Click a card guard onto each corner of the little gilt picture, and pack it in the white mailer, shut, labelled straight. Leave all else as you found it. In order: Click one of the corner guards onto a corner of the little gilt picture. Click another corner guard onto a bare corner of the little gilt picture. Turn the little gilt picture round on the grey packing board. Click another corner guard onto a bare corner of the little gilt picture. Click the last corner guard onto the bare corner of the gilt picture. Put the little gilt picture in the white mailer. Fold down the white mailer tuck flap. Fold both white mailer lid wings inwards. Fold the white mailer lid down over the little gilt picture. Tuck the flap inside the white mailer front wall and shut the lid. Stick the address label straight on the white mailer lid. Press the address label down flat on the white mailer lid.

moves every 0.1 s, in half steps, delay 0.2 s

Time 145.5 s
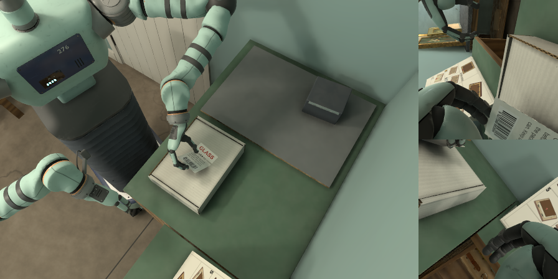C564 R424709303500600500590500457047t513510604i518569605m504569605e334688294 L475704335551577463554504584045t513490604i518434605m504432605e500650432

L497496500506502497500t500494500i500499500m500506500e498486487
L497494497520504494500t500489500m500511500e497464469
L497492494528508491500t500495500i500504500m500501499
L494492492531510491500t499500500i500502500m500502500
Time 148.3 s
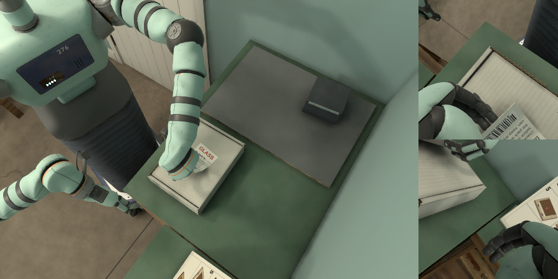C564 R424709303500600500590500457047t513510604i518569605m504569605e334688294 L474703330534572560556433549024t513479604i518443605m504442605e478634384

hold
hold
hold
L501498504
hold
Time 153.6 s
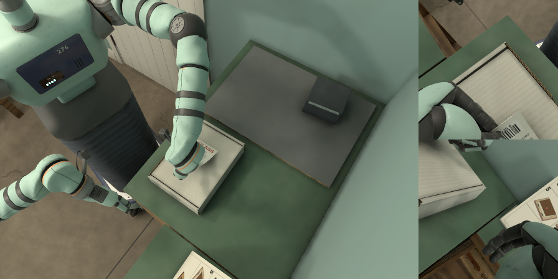C564 R424709303500600500590500457047t513510604i518569605m504569605e334688294 L474705332520573566540433562000t511467604i515459605m503458605e479633386

L494524497
L496522499i501510495
L497512500
hold
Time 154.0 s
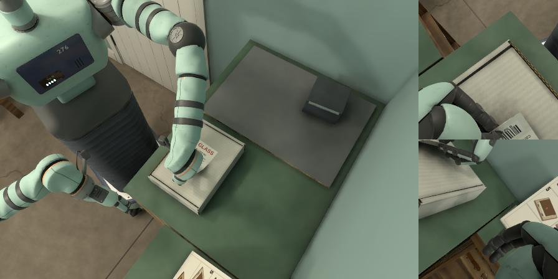C564 R424709303500600500590500457047t513510604i518569605m504569605e334688294 L473711330520573565540433562000t511467604i516460605m503458605e478638384

Li500509496
hold
Li499508497
Li497507497
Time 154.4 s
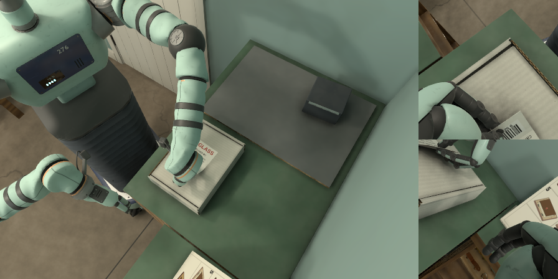C564 R424709303500600500590500457047t513510604i518569605m504569605e334688294 L473711330520573565540433563000t512467604i519460605m503458605e478638384

L497498503
L497496503
Lt502486495i499510496
hold
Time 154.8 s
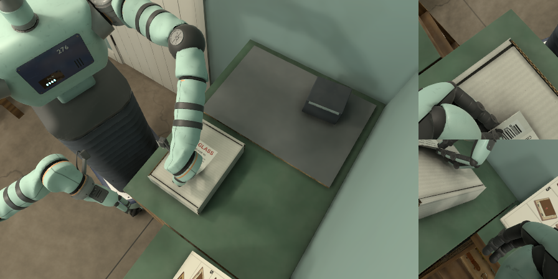C564 R423709303501600500590500457047t513510604i518569605m504569605e334688294 L472711330520573565540433563000t512466603i517459605m503458605e478638384

hold
hold
L504498510483506514500t501493497i500505498m500502499
L510498515465510530500t500500499i500499500m500500501
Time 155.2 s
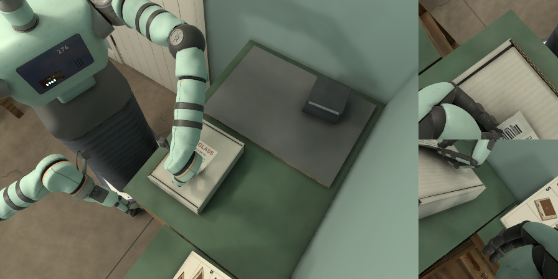C564 R424709303500600500590500457047t513510604i518569605m504569605e334688294 L472711330520573565540433563000t512467604i517459605m503458605e478638384

L512496520453508538500t500501500m500499500e565520588
L512500520447504543500t500501500i500497501m500498500
L513506518446502545500t500501500i500496501m500497500
L513512518447502543500t500501500i500493502m500496500
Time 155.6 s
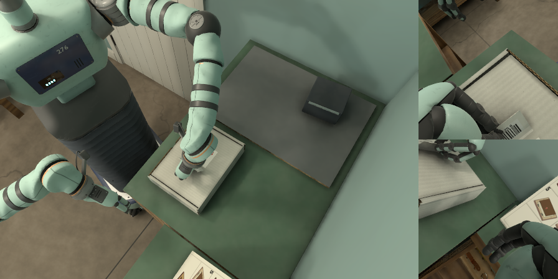C564 R423709303501600500590499457047t513510604i518569605m504569605e334688294 L473711332500593536558470576000t512470604i517460605m503457605e492642402

L514518517455502535500t500508500i500485501m500490500
L513524515466502526500t501516500i500478499m500485500e511578555
L509524514476502519500t501519500i500476495m500486500e503568537
L503512508485500513500t501519500i500472492m500484500e498546523
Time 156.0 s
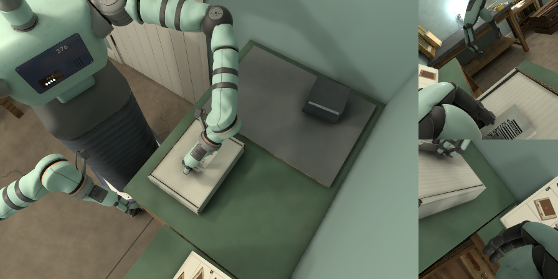C564 R423709303501600500590500457047t513510604i518569605m504569605e334688294 L475713333475597504561512578018t512477604i517445606m503447605e497657419

Lt500527500i500468493m500482500e496530507
L493506499497500503500t500533500i500471495m500485500
L493510496t499534498i500493502
L496512499503500500500t500532496i501508506
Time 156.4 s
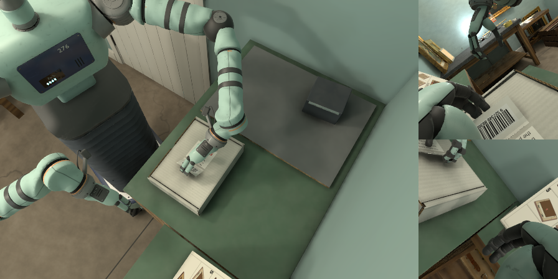C564 R423709303501600500590499457047t513510604i518569605m504569605e334688294 L475713334470595496560522577052t513485604i517414599m503427605e497663422

L499516501504500499500t500530495i501512506
L500518503504500499500t499527494
L499518504503500500500
L497516503501500501500t496518493
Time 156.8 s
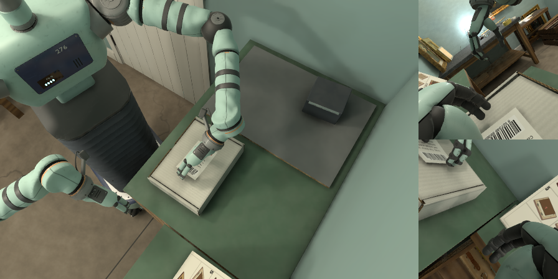C564 R423709303501600500590499457047t513510604i518569605m504569605e334688294 L474713332472596499561518577068t517504604i518422605m503423605e497662420

L499514501500500500500t494511495
L499512501500500500500t494508496
L497508500500500500500
L496506499500500500500t494496501
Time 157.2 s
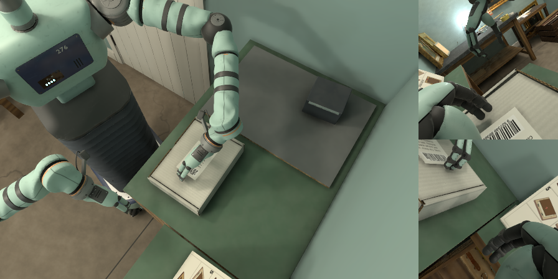C564 R423709303501600500590500457047t513510604i518569605m504569605e334688294 L473714331474596502561515578081t516518600i518423605m503423605e497661418

L496504499500502500500t494492502
L496502499t495489503
L496492499496500504500t495488502
L496482499494500506500t495489502
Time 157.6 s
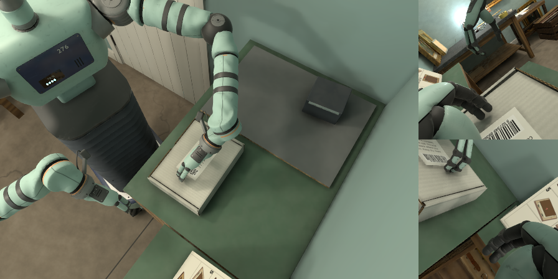C564 R424709303500600500590500457047t513510604i518569605m504569605e334688294 L473714331475597503561513578081t514517600i518423605m503423605e497661417

L497484500t496492501
Lt501492502
Lt503492503
hold
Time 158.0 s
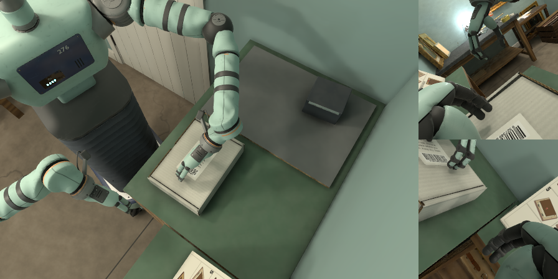C564 R424709303500600500590500457047t513510604i518569605m504569605e334688294 L473712330473596501561516578068t509504602i518423605m503423605e497661418

hold
hold
L497498500
L497500500
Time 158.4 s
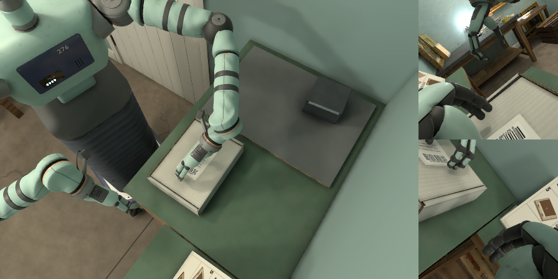C564 R424709303500600500590500457047t513510604i518569605m504569605e334688294 L473712331473596501561516578063t512499605i518423605m503423605e497661418

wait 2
L499496501
hold
L503496506501498499500
L512498514504496496500
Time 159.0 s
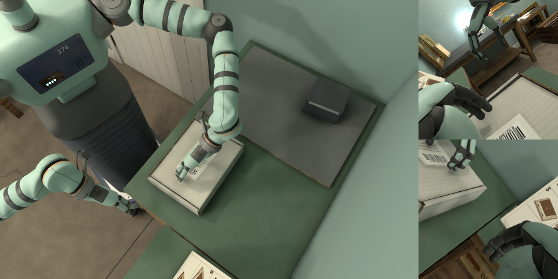C564 R424709303500600500590500457047t513510604i518569605m504569605e334688294 L473712330473596501561516578063t512499605i518423605m503423605e497661418

L512504514506496494500
L506514508507498496500
L501514504504500496500
L497512503503500497500
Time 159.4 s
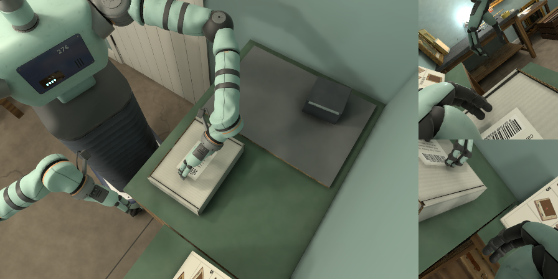C564 R424709303500600500590500457047t513510604i518569605m504569605e334688294 L475713332475597504559512580062t512499605i518423605m503423605e497660419

L500504506
L507492513
L512488517500500500500t501501500
L512492520501500499500
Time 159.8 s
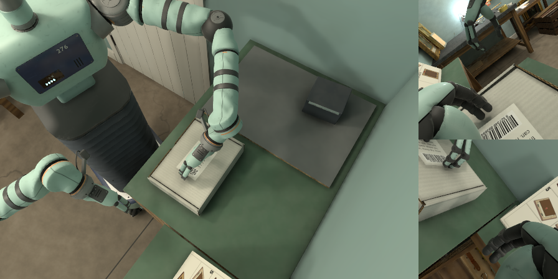C564 R423709303501600500590500457047t513510604i518569605m504569605e334688294 L475714333478597506559509580061t512497605i518423605m503423605e497659419

L504502515503500497500
L499514507503500497500
L497514500504500499500
L499510501506500497500
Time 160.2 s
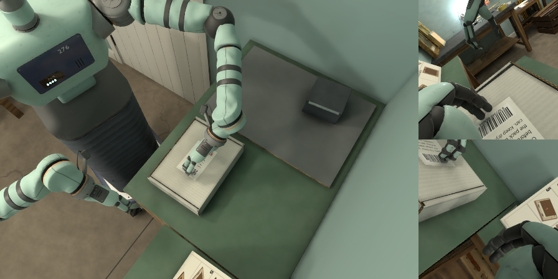C564 R424709303500600500590500457047t513510604i518569605m504569605e334688294 L478714336479597508559507580062t513498605i518423605m503423605e498658421

L503502506
L507490513t500499500
L512492520497500503500m500501501
L512506520
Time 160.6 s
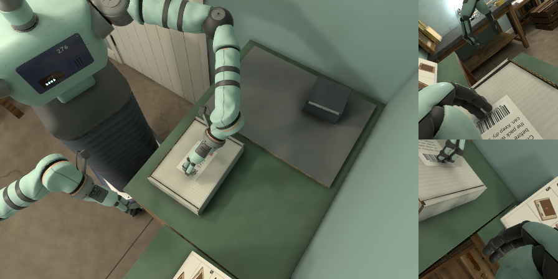C564 R423709303500600500590500457047t513510604i518569605m504569605e334688294 L478714337480598510560503580063t513498605i518423605m503423605e498657421

L507512515
L503508508503500497500
Lt500504500
hold
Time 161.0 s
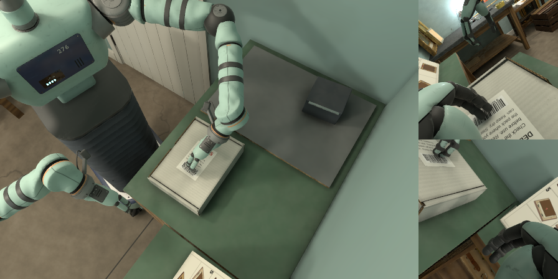C564 R423709303501600500590499457047t513510604i518569605m504569605e334688294 L480714340480598509559505580058t513494604i518423605m503423606e498658423

L501508504499500501500t500504500
hold
Lt499505500
hold
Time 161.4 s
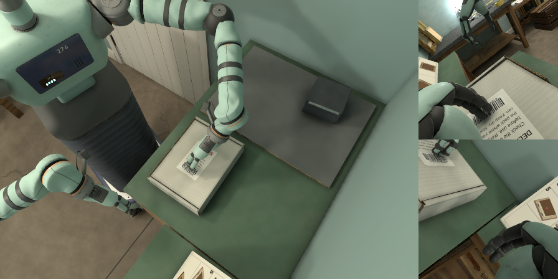C564 R423709303501600500590500457047t513510604i518569605m504569605e334688294 L480714340480598509559504580059t514495605i518423605m504423606e498658424

Lt498506499
L499504504t498507499m500500499
L497494503500500503500e500494494
L493490496501500501500
L487494485503500497500t500501500
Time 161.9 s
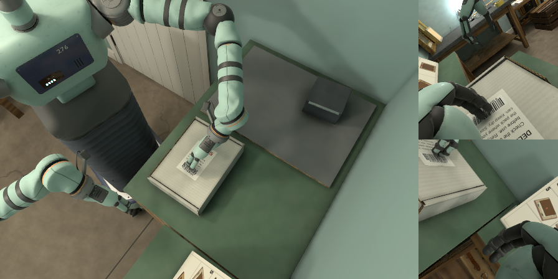C564 R424709303500600500590500457047t513510604i518569605m504569605e334688294 L480714340480597510559504580064t512500604i518423605m503424605e498657424

L484504485506502497500t501497500
L489512492506500497500
L496512499504500496500m500499501
hold
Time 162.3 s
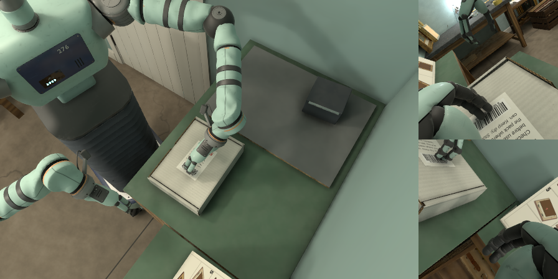C564 R424709303500600500590500457047t513510604i518569605m504569605e334688294 L478714337481597513560501580062t513500604i518423605m504426603e498657420

Lt500499500m499496503
Lm499495503
hold
L497512503m499494503
Lm499493503
R494482506t500494500i500505500m500506500 L497496503
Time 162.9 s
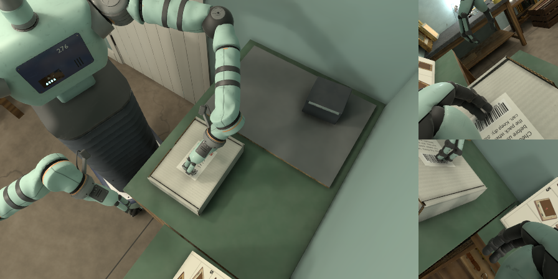C564 R423709303500600500590500457047t513510604i518569605m504569605e334688294 L478714337482598512560501580061t513498604i518423605m504427604e498657419

R485452519t500489500i500511500m500511500 L499470501m499491503
R478432526t500484500i500513501m500515500 L497440511503498497500
R475430526 L496418535498496493500m500501499
R481446523i500506500e507468487 L494416561496492490500m500504498
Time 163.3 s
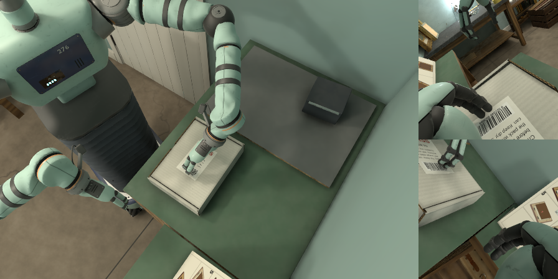C564 R421701306501600500590499457067t513499605i518580606m504579605e334683291 L478708337483598513559499580064t513498604i518423605m503418607e498652421

R490474513 L494422584493490487500m500504498
Rm500501500 L496430593491488486500e495440606
L496432593493488485500e482440608
L496440582494490486500e476454594
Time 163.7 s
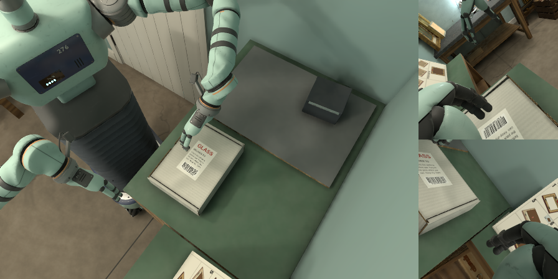C564 R419694309501600500590499457080t513493604i518586605m504585605e335678289 L478691354492599506553499585062t513498604i518423605m503423605e499639442

L495450565496492490500
L495468543497494494500
L496486518
R500498500 L499494504
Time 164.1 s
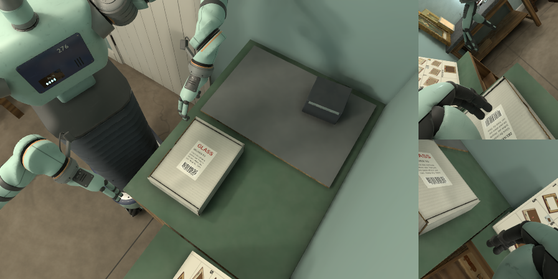C564 R419694309501600500590500457080t513493604i518586605m504585605e335678290 L477681368501600502547498588062t513498604i518423605m503423605e493631459

hold
hold
hold
hold
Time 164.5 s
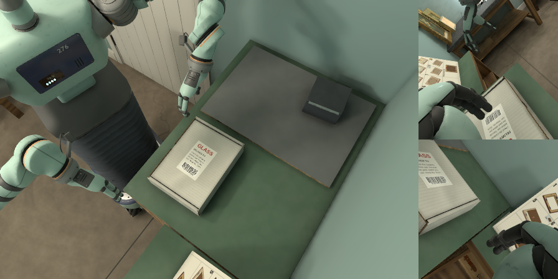C564 R419694309500600500590500457080t513493604i518586605m504585605e335678290 L478681368500600502547498588062t513498604i518423605m503423605e493631460

hold
hold
hold
hold
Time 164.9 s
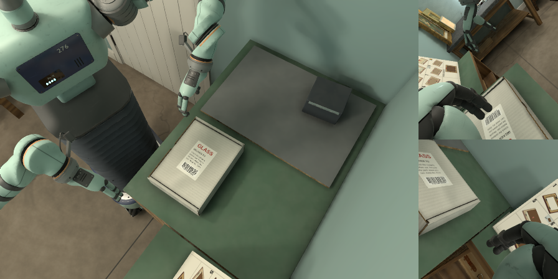C564 R419694309500600500590500457080t513493604i518586605m504585605e335678290 L477681369500600502547498588062t513498604i518423605m503423605e493631460

hold
hold
hold
hold
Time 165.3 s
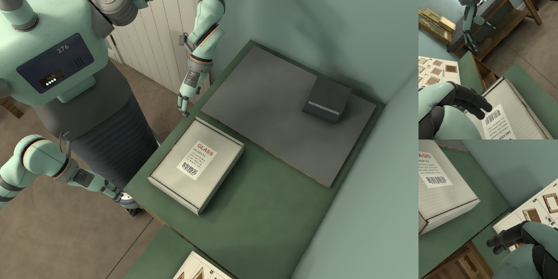C564 R419694309500600500590500457080t513493604i518586605m504585605e335678290 L477681369500600502547498588062t513498604i518423605m503423605e493631460

hold
hold
hold
hold
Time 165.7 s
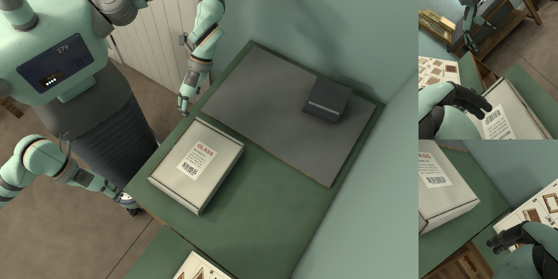C564 R419694309500600500590500457080t513493604i518586605m504585605e335678290 L477681369500600502547498588062t513498604i518423605m503423605e493631460

done
